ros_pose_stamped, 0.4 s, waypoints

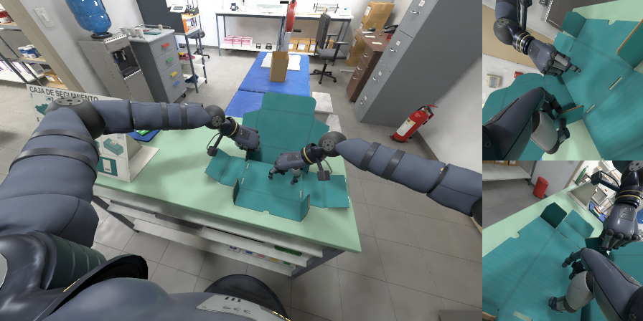R 513 -24 17, 1 1 -100, -1 100 1, 44, tips 15 6 124, 16 87 126, 6 44 72, -10 41 65, -21 39 58. L 588 123 58, 43 1 -90, -2 100 0, 0, tips 17 -37 106, 19 -51 108, 7 -45 64, -10 -41 57, -21 -41 52. Base. Head 16 49. Camera 121 22 532, 64 19 -75, 28 -96 0
right_pose: {position: {x: 0.5126, y: -0.0242, z: 0.0170}, orientation: {x: -0.007, y: 1.000, z: 0.003, w: 0.003}}
right_gripper: {position: 0.0438}
right_thumb: {thumb_x: 0.0148, thumb_y: 0.0065, thumb_z: 0.1243}
right_index: {index_x: 0.0157, index_y: 0.0870, index_z: 0.1256}
right_middle: {middle_x: 0.0061, middle_y: 0.0435, middle_z: 0.0725}
right_ring: {ring_x: -0.0096, ring_y: 0.0408, ring_z: 0.0646}
right_little: {little_x: -0.0209, little_y: 0.0394, little_z: 0.0582}
left_pose: {position: {x: 0.5883, y: 0.1232, z: 0.0577}, orientation: {x: -0.007, y: 0.975, z: 0.003, w: 0.221}}
left_gripper: {position: 0.0000}
left_thumb: {thumb_x: 0.0171, thumb_y: -0.0368, thumb_z: 0.1058}
left_index: {index_x: 0.0192, index_y: -0.0511, index_z: 0.1079}
left_middle: {middle_x: 0.0067, middle_y: -0.0445, middle_z: 0.0640}
left_ring: {ring_x: -0.0101, ring_y: -0.0407, ring_z: 0.0570}
left_little: {little_x: -0.0215, little_y: -0.0405, little_z: 0.0515}
base: {forward: 0.0000, left: 0.0000, turn_left: 0.000}
head: {pan: 0.287, tilt: 0.847}

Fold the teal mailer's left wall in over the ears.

right_pose: {position: {x: 0.5130, y: -0.0287, z: -0.0012}, orientation: {x: -0.005, y: 1.000, z: -0.011, w: -0.001}}
right_gripper: {position: 0.0468}
right_thumb: {thumb_x: 0.0148, thumb_y: 0.0043, thumb_z: 0.1244}
right_index: {index_x: 0.0148, index_y: 0.0892, index_z: 0.1258}
right_middle: {middle_x: 0.0061, middle_y: 0.0435, middle_z: 0.0722}
right_ring: {ring_x: -0.0096, ring_y: 0.0408, ring_z: 0.0647}
right_little: {little_x: -0.0206, little_y: 0.0394, little_z: 0.0582}
left_pose: {position: {x: 0.5611, y: 0.1228, z: 0.0434}, orientation: {x: -0.007, y: 0.952, z: 0.003, w: 0.305}}
left_thumb: {thumb_x: 0.0187, thumb_y: -0.0455, thumb_z: 0.1009}
left_index: {index_x: 0.0216, index_y: -0.0416, index_z: 0.1012}
left_middle: {middle_x: 0.0066, middle_y: -0.0454, middle_z: 0.0630}
left_ring: {ring_x: -0.0100, ring_y: -0.0424, ring_z: 0.0560}
left_little: {little_x: -0.0213, little_y: -0.0413, little_z: 0.0511}
